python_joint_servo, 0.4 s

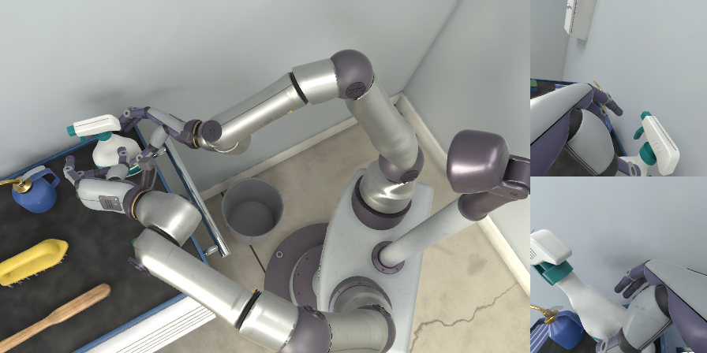R joints -26 32 95 65 -33 4, 660 -43 114, 69 60 -40, 66 -75 0, 79, tips 17 3 137, 27 98 138, 5 99 138, -16 99 134. L joints -15 25 76 154 -20 -106, 662 49 244, 47 -70 -54, -84 -54 -3, 49, tips 16 -2 137, 27 -99 139, 5 -36 98, -11 -31 89. Camera 292 318 1200, 4 -32 -95, -97 -25 5
right.servo_j([-0.460, 0.554, 1.652, 1.133, -0.579, 0.072])
right.gripper.move(0.079)
right.move_thumb(0.017, 0.003, 0.137)
right.move_index(0.027, 0.098, 0.138)
right.move_middle(0.005, 0.099, 0.138)
right.move_ring(-0.016, 0.099, 0.134)
left.servo_j([-0.258, 0.429, 1.319, 2.692, -0.352, -1.848])
left.gripper.move(0.049)
left.move_thumb(0.016, -0.002, 0.137)
left.move_index(0.027, -0.099, 0.139)
left.move_middle(0.005, -0.036, 0.098)
left.move_ring(-0.011, -0.031, 0.089)

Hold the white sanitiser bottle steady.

right.servo_j([-0.464, 0.624, 1.579, 1.139, -0.582, 0.067])
right.gripper.move(0.077)
right.move_thumb(0.017, 0.004, 0.137)
right.move_index(0.026, 0.099, 0.138)
right.move_middle(0.005, 0.098, 0.138)
right.move_ring(-0.017, 0.099, 0.134)
left.servo_j([-0.257, 0.429, 1.319, 2.696, -0.351, -1.852])
left.move_thumb(0.017, -0.002, 0.137)
left.move_index(0.027, -0.100, 0.139)
